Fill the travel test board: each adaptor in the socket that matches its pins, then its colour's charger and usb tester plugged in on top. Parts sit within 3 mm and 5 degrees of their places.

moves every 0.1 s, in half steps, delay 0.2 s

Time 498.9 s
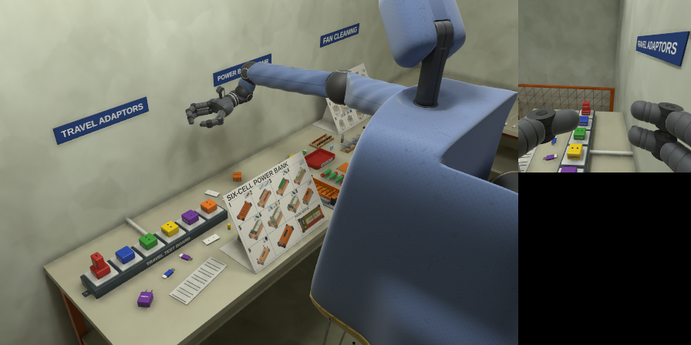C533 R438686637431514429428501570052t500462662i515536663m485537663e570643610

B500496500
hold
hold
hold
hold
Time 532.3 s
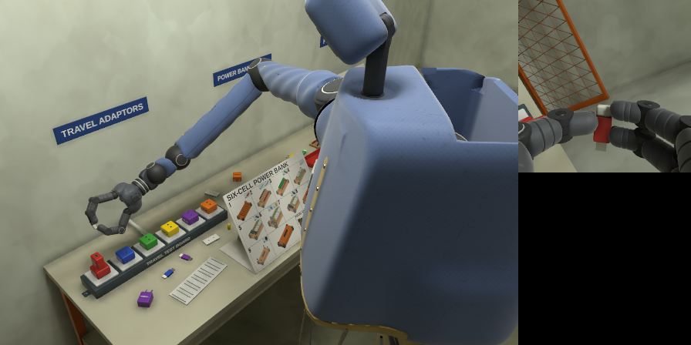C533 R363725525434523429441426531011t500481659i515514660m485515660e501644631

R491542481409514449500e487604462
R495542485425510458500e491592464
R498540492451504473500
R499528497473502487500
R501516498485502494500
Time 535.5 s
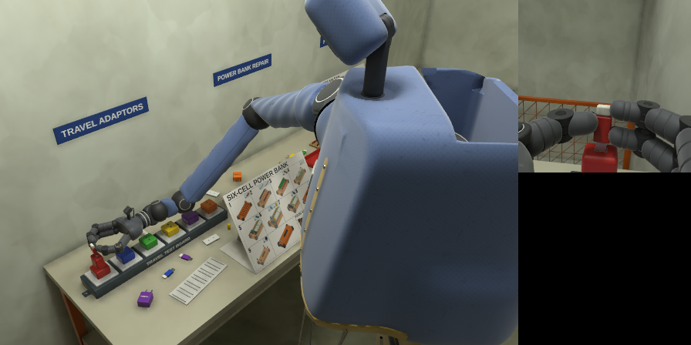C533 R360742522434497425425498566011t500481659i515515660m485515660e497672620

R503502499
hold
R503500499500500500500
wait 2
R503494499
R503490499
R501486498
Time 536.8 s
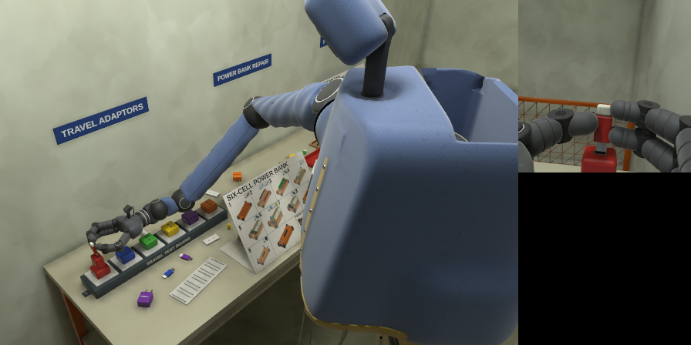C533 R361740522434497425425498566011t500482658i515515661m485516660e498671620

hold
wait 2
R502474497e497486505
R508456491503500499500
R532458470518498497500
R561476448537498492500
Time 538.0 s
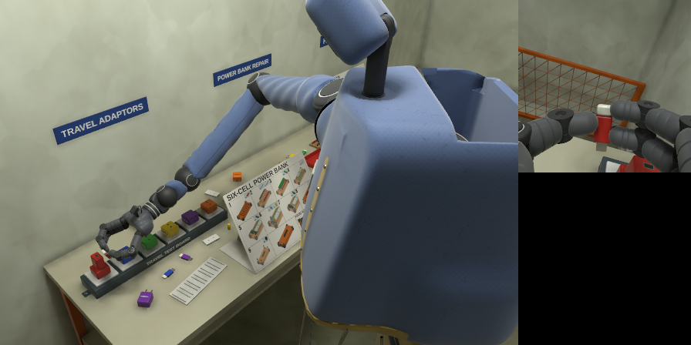C533 R382738504441545433419471552011t500482658i515515661m485516660e500648629

R566540434578468474500
R558542441572468472500
R549544448565468473500e353480414
R543548454556470472500e367516403
R540552456548472473500e380540397
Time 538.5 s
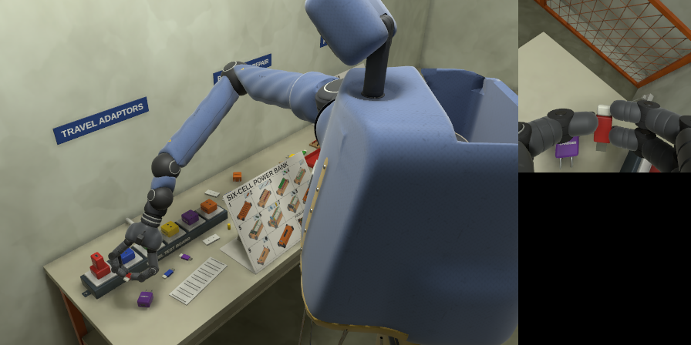C533 R398751490468587463405469508011t500482658i515515661m485516660e472638616

R537554461544474472500e380530388
R535556460541474473500
R533564459538474474500
R529568462532478477500
R520558474522486483500
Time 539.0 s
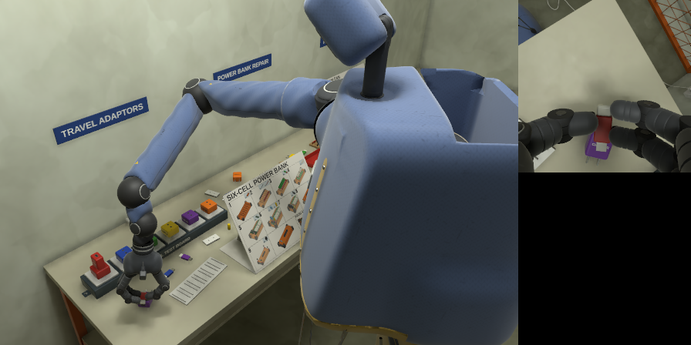C533 R407765482492599489403490480011t500482658i515515661m485516660e444645588

R510540487512494491500i500491495
R507524495
R504512498
hold
hold
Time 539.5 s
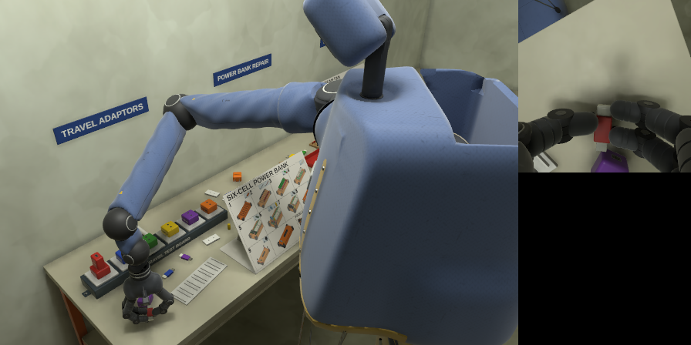C533 R410776480500600500404500473011t500482658i515515661m485516660e436650575

hold
hold
hold
hold
hold
hold
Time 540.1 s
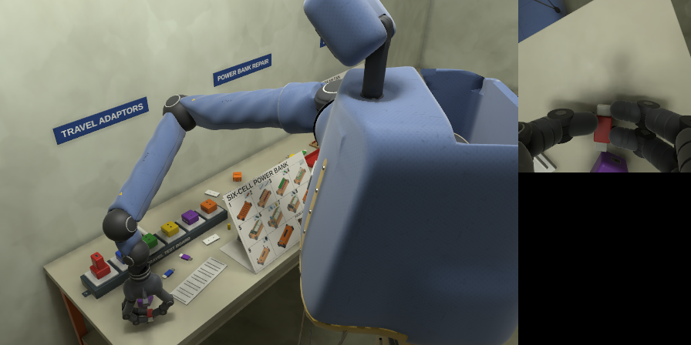C533 R410776479500600500404500473011t500482658i515515661m485516660e436650575

R503498499
Re498494499
hold
hold
hold
hold
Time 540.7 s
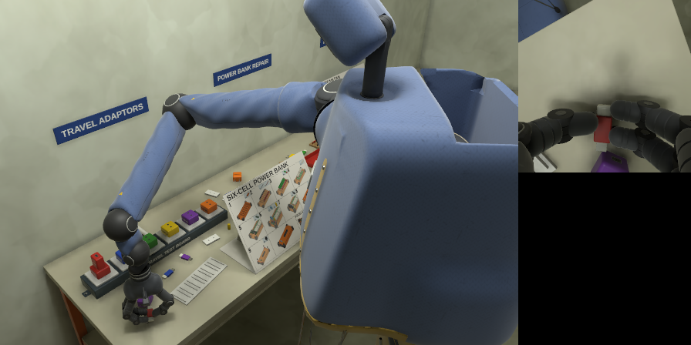C533 R410776480500600500404500473011t500482658i515515661m485516660e436649575

R501502498
R501504498
R504504498
R504504498i500490494
R502506497
R501506498
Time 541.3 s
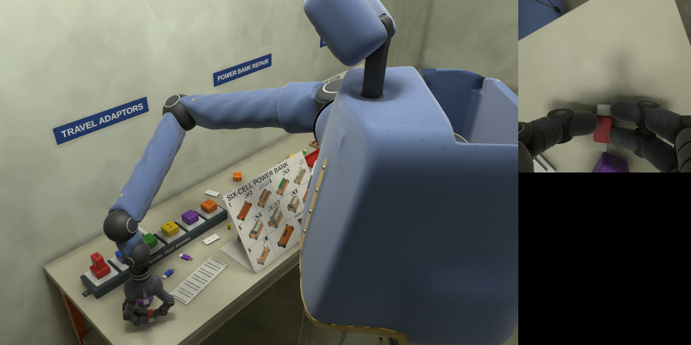C533 R410777480500600500404500473011t500482658i515515661m485516660e436650575

R501504498
R501504498
R501504498
R503504499
R503504499
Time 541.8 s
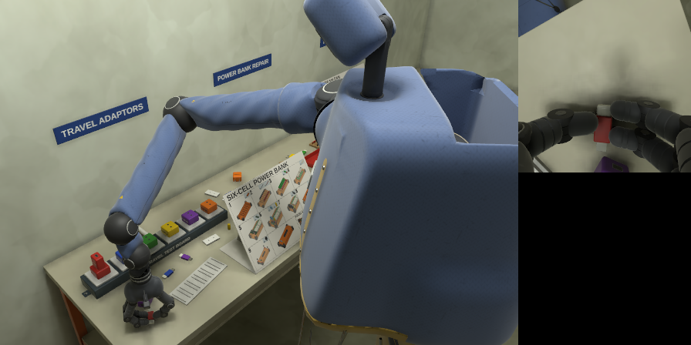C533 R410779480500600500404500473011t500482658i515515661m485516660e436651574

R501504498
R502504497
R502504497
R501504498
R501498498
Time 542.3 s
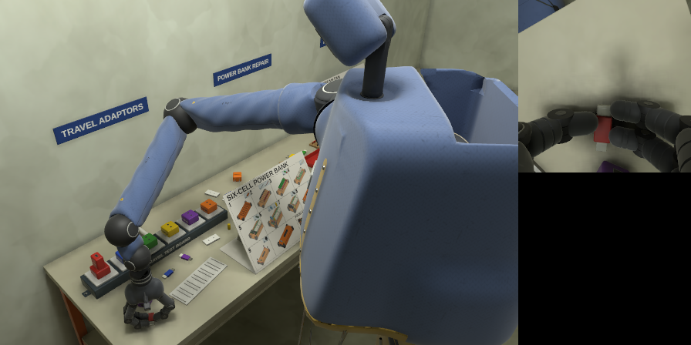C533 R410781480500600500404500473011t500482658i515515660m485516661e436652574

hold
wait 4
Rt500513491m500490495
Rt500506496i500495497m500495498
Rt500499500i500501500m500500501
Rt500498500i500502500m500502500
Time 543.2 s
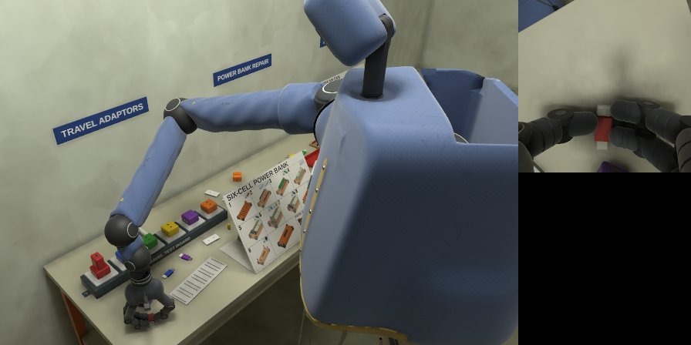C533 R410781480500600500404500473011t500482658i515515660m485516661e436652574

Rt500497500i500503500m500503500
Rt500495500i500505500m500505500
Rt500494500i500508500m500507500
Ri500506500
Rt500498501
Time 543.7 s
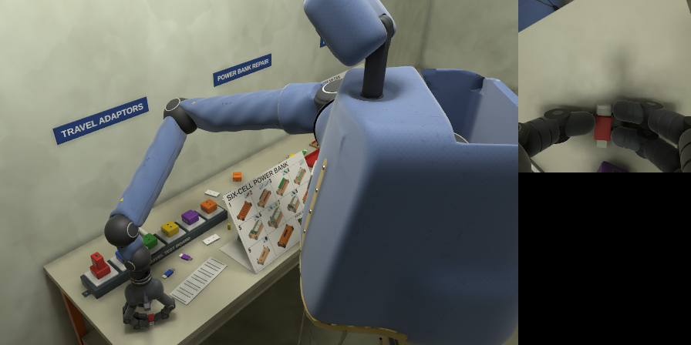C533 R410781480500600500404500473023t500476658i515521660m485521661e436652574

hold
hold
Rm500500499
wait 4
R502482497t500497500i500504500m500504500
R502464497
R501448498m500503500
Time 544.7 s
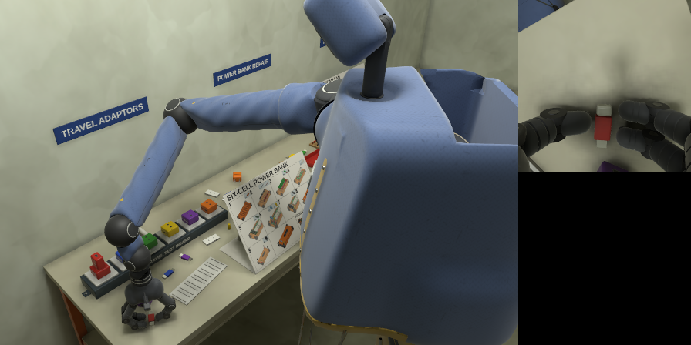C533 R410780480500600500404500473027t500474659i515524660m485524660e436652574

R501448498
R502468497501498498500
R501494498
R501506498
hold
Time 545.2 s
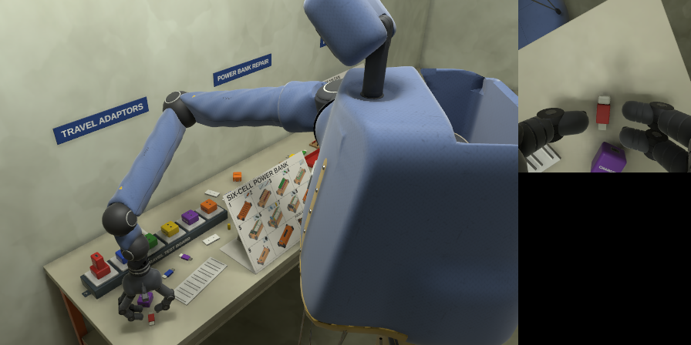C533 R410771479500600500404500472033t500472659i515527660m485527660e436647575

hold
hold
hold
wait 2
R503516499502502501500t500501500i500498500m500499500
R504532500e502516497
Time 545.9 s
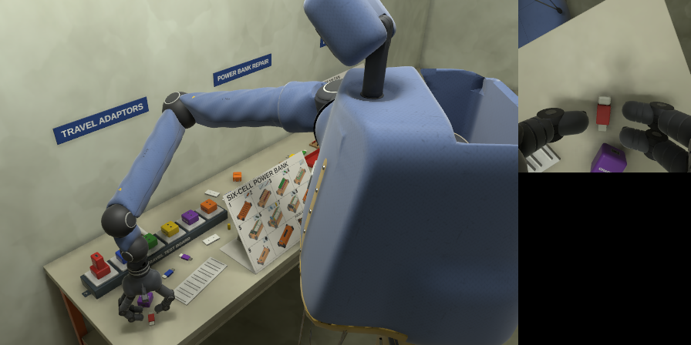C533 R410772479500600500404500472033t500472659i515527660m485527660e436648575

R504540500502502501500
R504532498499502502500
R504526498
R503516499
R501508498
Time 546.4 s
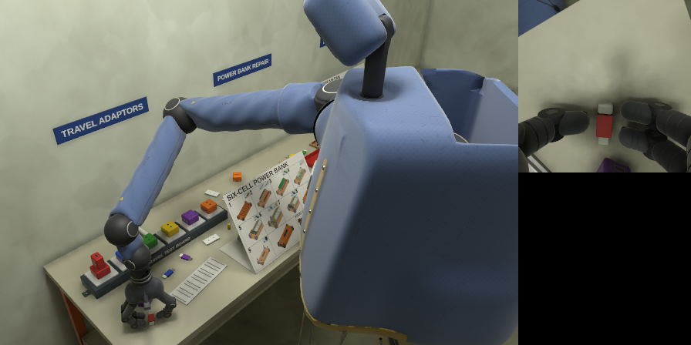C533 R410781480500600500404500474030t500473659i515525660m485526660e436653574

R501504498
hold
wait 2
R504498498
hold
hold
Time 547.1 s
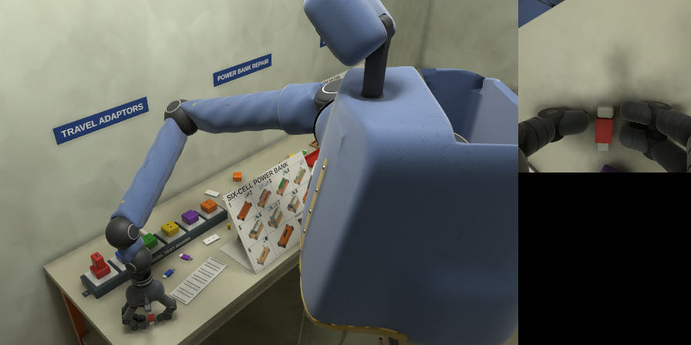C533 R410783480500600500404500474030t500473659i515525660m485526660e437654574

hold
R501500498t500504500i500495500m500495500
R501502498
Rt500504500i500495500
Rt500503500i500495500m500495500
R501502498t500503500i500495500m500495500
Rt500503500i500495500
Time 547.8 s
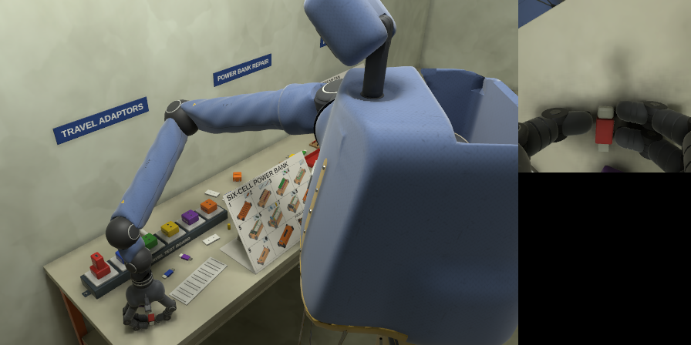C533 R410783480500600500404500474020t500477659i515519660m485520660e437654574

Rt500503500i500495500m500495500
Rt500499500i500499500m500499500
Rt500504498i500497499m500497499
Rt500509495i500493496m500493496
Rt500514493i500490495m500490495
hold
R504496498t500513494i500489496m500489496
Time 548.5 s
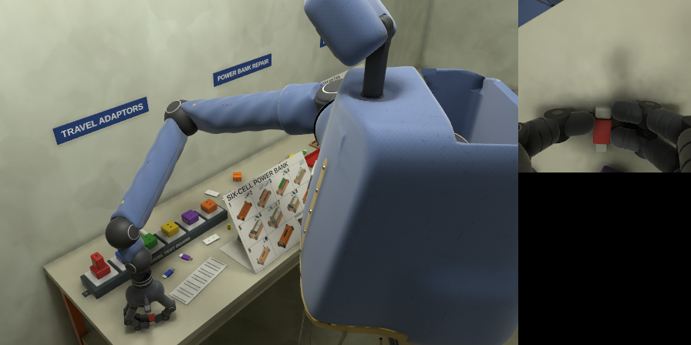C533 R410783480500600500404500474014t500480658i515515659m485516659e437654574

R504482498
R503460499499502502500i500489495m500489495
R498436503493508508500e516466540
R491420511486514512500e533454566
R481416521477520519500e558450594
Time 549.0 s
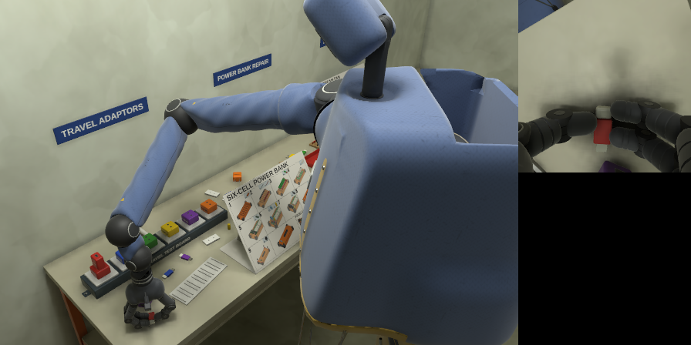C533 R410778480499600499403498475013t500481658i515515660m485516660e438650578

R474422529470524524500e589468617
R467430532464528525500e612486626
R466440534460528525500e626502618
R464444534458528524500
R461448535455526525500
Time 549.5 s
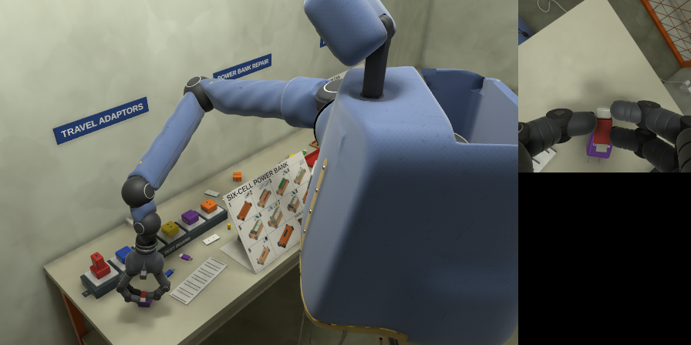C533 R403758486478595477403477498012t500481658i515515660m485516660e459643605

R457452542448528525500
R452456546442528524500
R444458555436530525500e638528562
R437460560429528526500e615534542
R430466563428524525500e585540524
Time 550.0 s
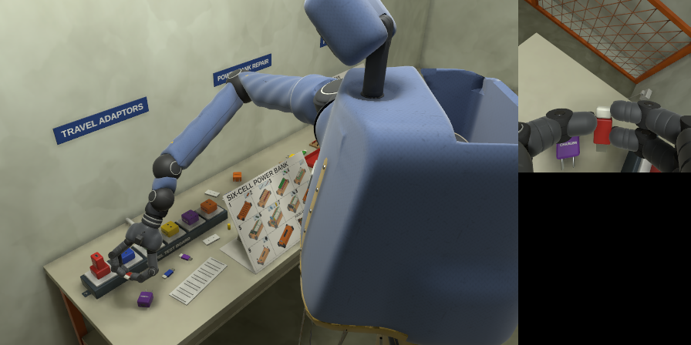C533 R391745496452571449413467535012t500481658i515515660m485516659e493648626

R427472566427520522500
R423476568428516520500
R425482569433512519500
R430490563444508516500
R445502551460504513500e481570466
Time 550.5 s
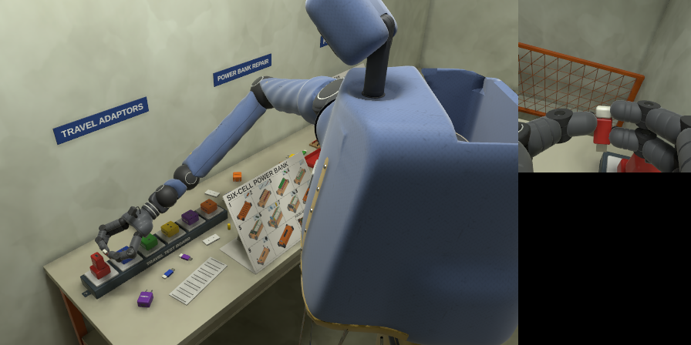C533 R371735512433523429426487566012t500481658i515515660m485516659e505661627

R468520527476502509500e480554470
R488528509488502505500
R497522501
R500512500497502501500
hold
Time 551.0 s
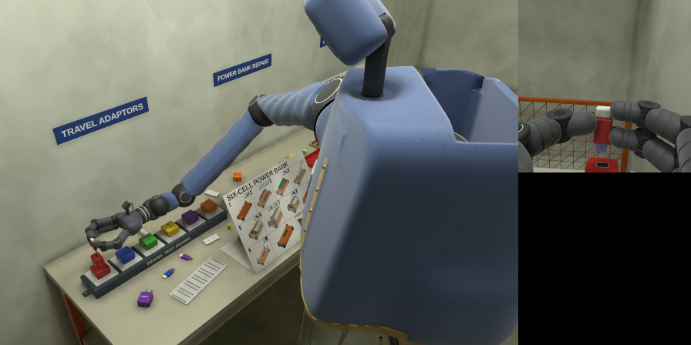C533 R360738522431500428428500569012t500481658i515515660m485516659e502672622

hold
hold
hold
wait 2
R501500498502500501500
R501504498
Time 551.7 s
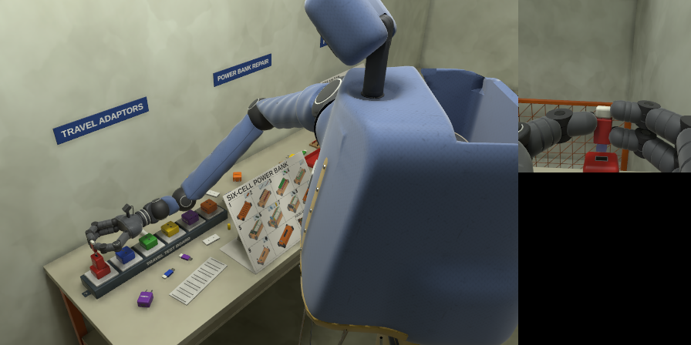C533 R360739522431499428428500569012t500481658i515515660m485516659e502673621

R501504498502498501500
R503504499502498501500
R504506498
R503508495
hold
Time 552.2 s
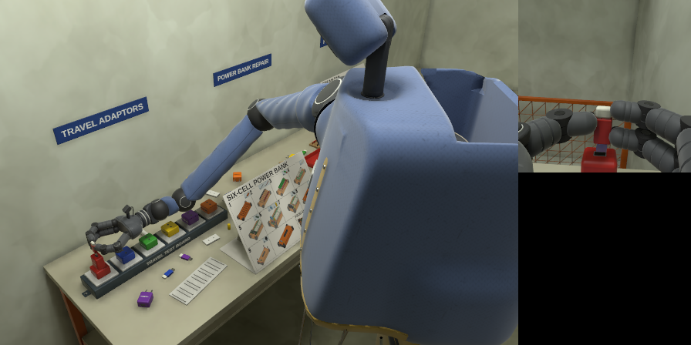C533 R360742522431499427427499569012t500481658i515515660m485516659e501674621

R500498496
R500498496
hold
R503500499
R503502499
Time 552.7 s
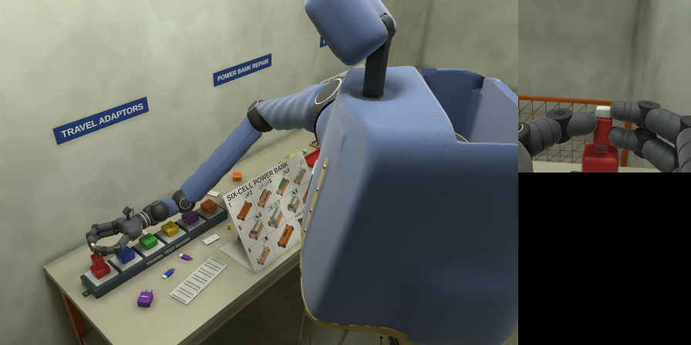C533 R360742521431499427427499569012t500481658i515515660m485516659e501675620

hold
hold
R503504499
R503510499t500519489i500484490m500484491
R504512498t500521487i500481489m500482490
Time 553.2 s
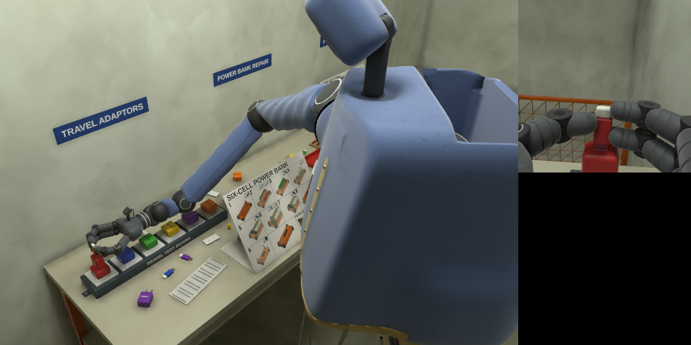C533 R360743522431499427427499569012t500481658i515515660m485516659e501675620

R504514498t500523486i500480488m500480489
R504516498
hold
R503510499
hold
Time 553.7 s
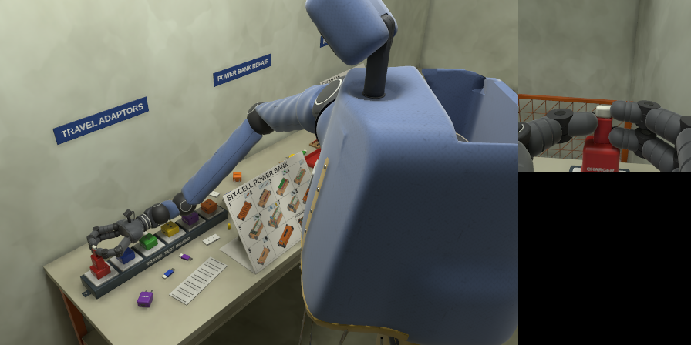C533 R360745522431499427427499569012t500481658i515515659m485516659e501677619

hold
R503504499t500513493i500488494m500488494
R504498498t500501500i500499500m500498500
Rt500499500i500501500m500501500
Rt500497500i500503500m500502500
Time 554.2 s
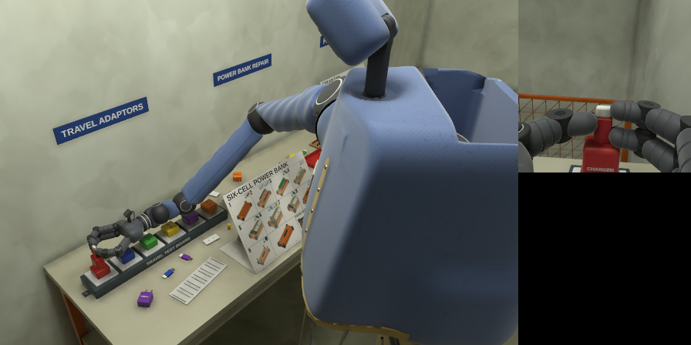C533 R360745522431500427427499569014t500480659i515515660m485516660e501676619

Rt500497499i500503499m500503499
R502496497t500493499i500508499m500507499
Rt500493500i500509500m500510500
Rt500496500m500510500
Rt500499501i500504501m500505501
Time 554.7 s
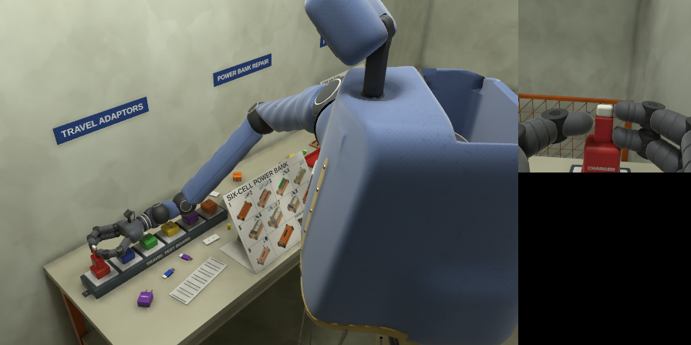C533 R360745521431500427427499569029t500473658i515524659m485525660e501676619

Rm500501500
R503494499m500498500
R509484505m500498500
R517470515e511476516
R525452521
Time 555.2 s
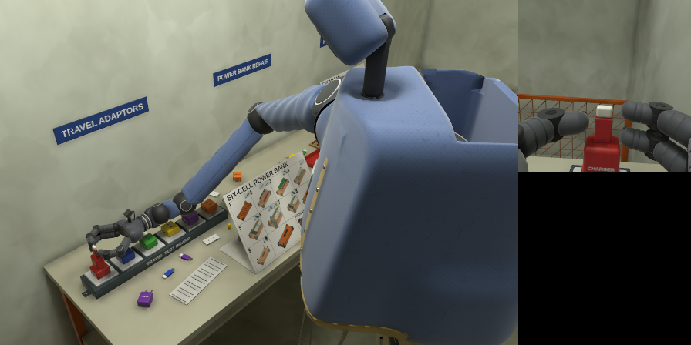C533 R361743523431500427427499569032t500472659i515526660m485526660e502676620

R528440523
R523430520
R514424513
R505430503e512462519
R504446498
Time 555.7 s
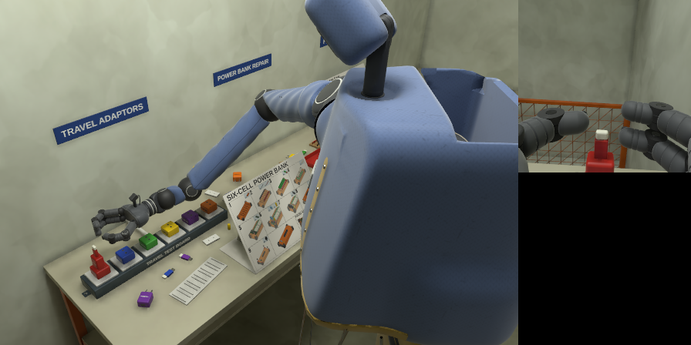C533 R366729528431500428428499569031t500472659i515526660m485526660e509665628

R502468497
hold
hold
hold
B499499500
B497496500
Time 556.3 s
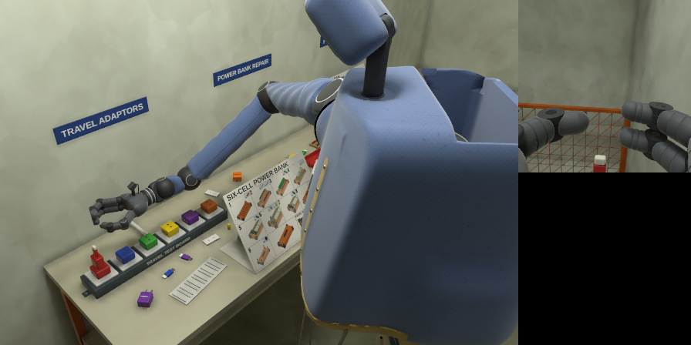C533 R366722528431500427427499569031t500472659i515526660m485526660e510660629

B493492500
B489487500
B486482501
B482478501
B479474500
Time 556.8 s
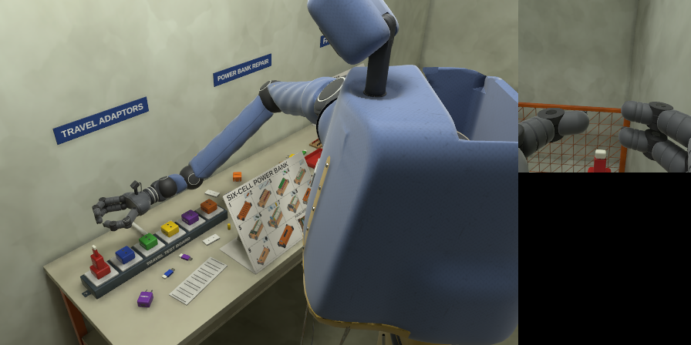C533 R371722533431499427427499569031t500472659i515526660m485526660e515660634

B476470500
B473467500
B470463500
B468461500
B466459501
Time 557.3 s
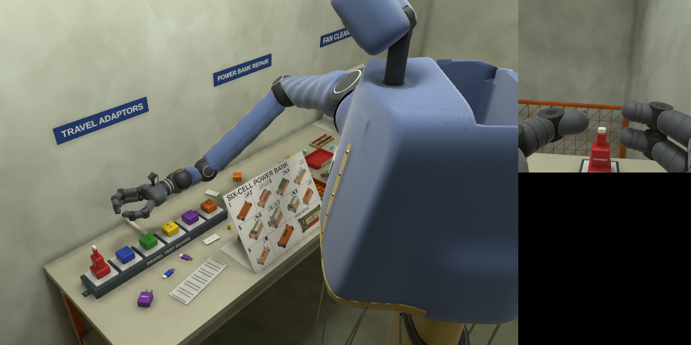C533 R385722548431499427427499569031t500472659i515526660m485526660e529660650

B465456501
B464455500
B462454500
B462454501
B462453501
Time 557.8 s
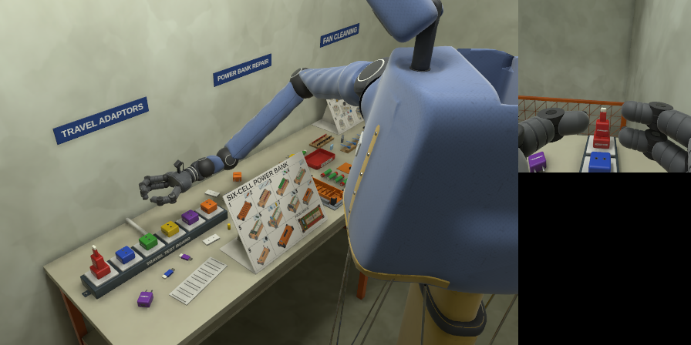C533 R403722567432499427427499568031t500472659i515526660m485526660e549661671

B463454500
B463454500
B464456500
B465457500
B468460501
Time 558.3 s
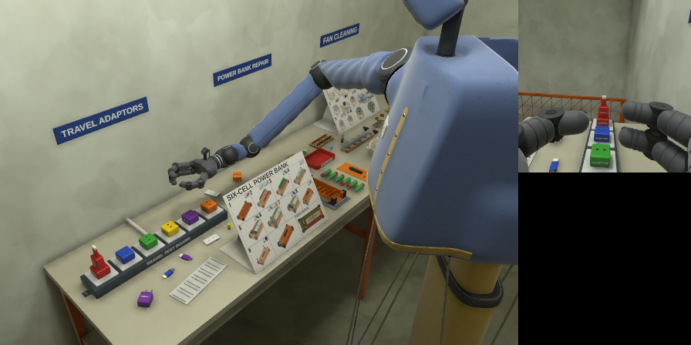C533 R426722591432499427427499568031t500472659i515526660m485526660e570661693

B470463501
B472466500
B474468500
B478472500
B481477500
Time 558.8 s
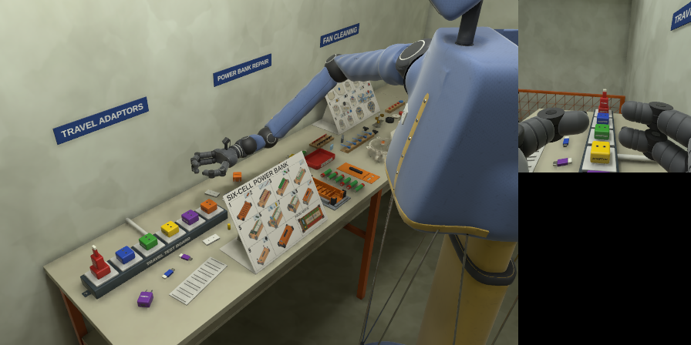C533 R443722609432499427427499568031t500472659i515526660m485526660e586661711

B485481500
B488485501
B492490501
B495495500
hold
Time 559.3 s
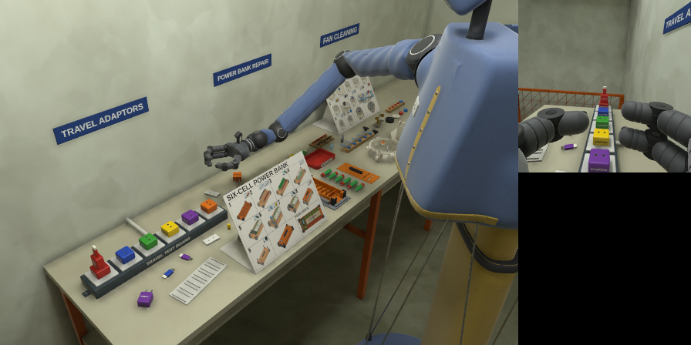C533 R451722617432499427427499568031t500472659i515526660m485526660e594661720

hold
hold
hold
hold
R510506511513500505500t500491500i500509500m500509500
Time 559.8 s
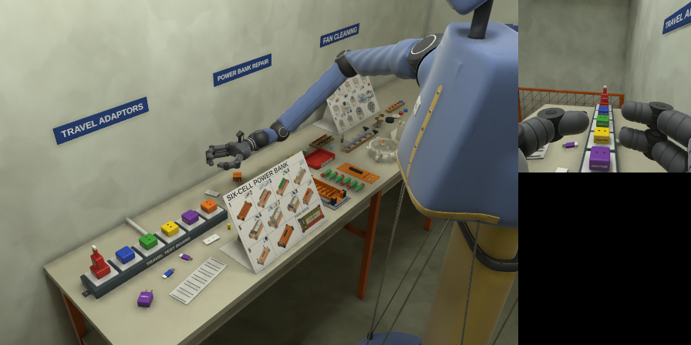C533 R452722618432500427427499568031t500472659i515526660m485526660e595661720

R516516523530498513500t500489504i500511504m500511504
R522522534553496524500
R523526536571492533500
R522528534584486535500e509438519
R520528533588480535500e504438516
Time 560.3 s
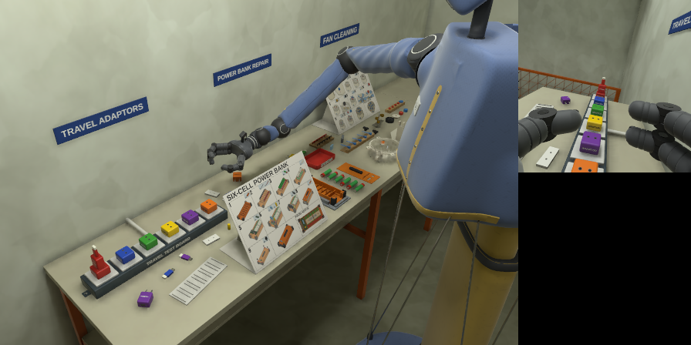C533 R455726623432510427428471563052t500462662i515536664m485536663e598653724

R519524527588472535500e497442512
R515526525586466534500
R513526521586460534500
R512528519584456531500
R511530516583450528500
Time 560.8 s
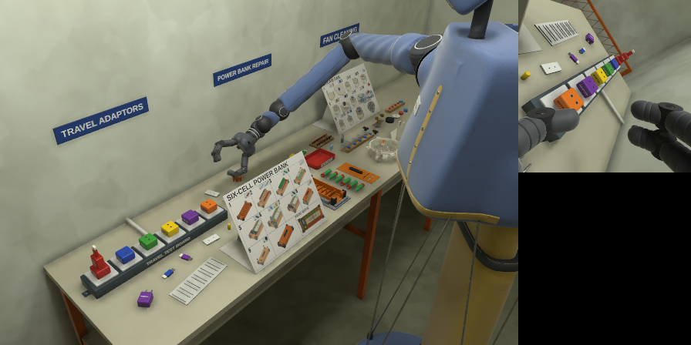C533 R459736632440546434444417494053t500461663i515537664m485537664e598640727

R508530514580444526500e452464491
R507532511575440523500
R506532510574434520500
R507534509570432515500
R506536506566428513500
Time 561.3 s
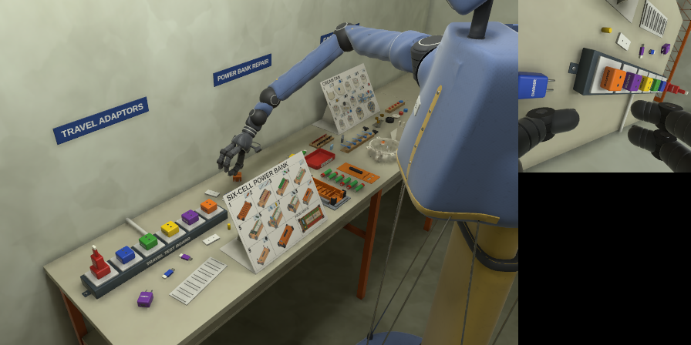C533 R462745637453571448482434427053t500461663i515537664m485537664e587631724

R508542507564422510500e407468462
R507544509560422505500
R505546507555420502500
R504552505548426498500
R503548502533448496500
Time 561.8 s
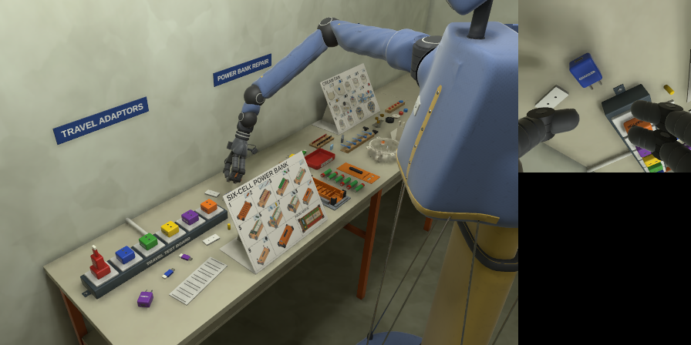C533 R464758641474592471553489416053t500461663i515537664m485537664e567624715

R501540498518470497500e447504464
R504528498508486498500e468506479
R502514497503494499500
hold
hold
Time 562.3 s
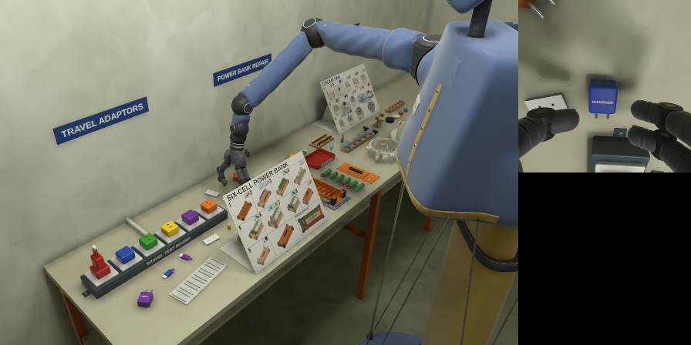C533 R464768642483596480574500433053t500461663i515537664m485537664e555624708

hold
hold
hold
hold
hold
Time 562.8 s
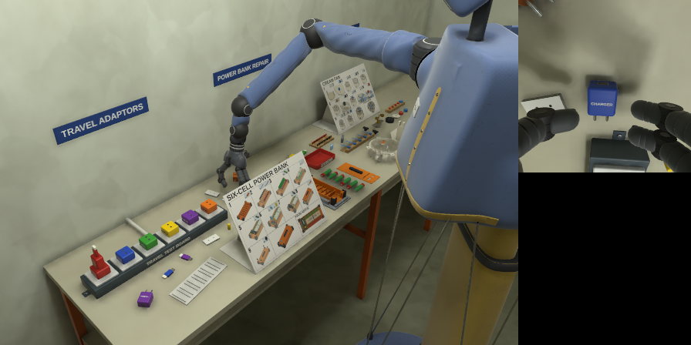C533 R464768642483597480574500433053t500461663i515537664m485537664e555624707

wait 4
R500514500502500501500e487508490
R499534502
R499542502
R499538502
R500524500
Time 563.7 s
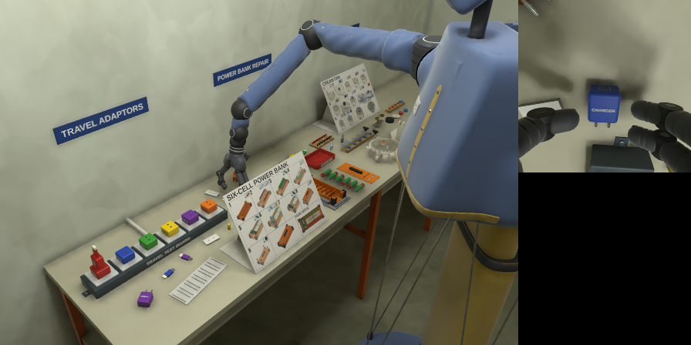C533 R464775642483597481574500433053t500461663i515537664m485537664e553627706

R503518499
R501508498
R501502498
hold
hold
